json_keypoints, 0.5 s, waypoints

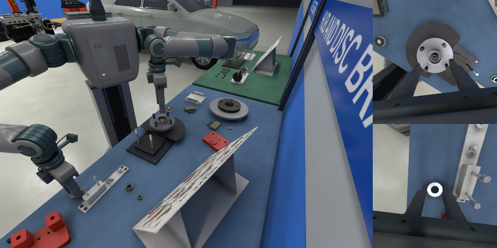R 515 -363 22, 0 1 -100, 92 39 0, 39. L 425 72 181, 0 0 -100, 92 -38 0, 71. Base. Camera 1021 -265 607, -60 50 -62, 62 78 2
{"right": {"points": [515.5, -363.4, 142.3, 488.1, -374.3, 22.3, 542.1, -351.3, 22.2]}, "left": {"points": [424.8, 71.8, 300.6, 466.9, 54.8, 180.5, 382.9, 89.5, 180.6]}, "base": [0.0, 0.0, 0.000]}

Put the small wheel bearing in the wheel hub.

{"right": {"points": [502.0, -337.7, 177.3, 480.3, -348.4, 57.3, 523.4, -325.7, 57.4]}, "left": {"points": [424.8, 71.8, 300.6, 466.9, 54.7, 180.5, 382.9, 89.5, 180.6]}}
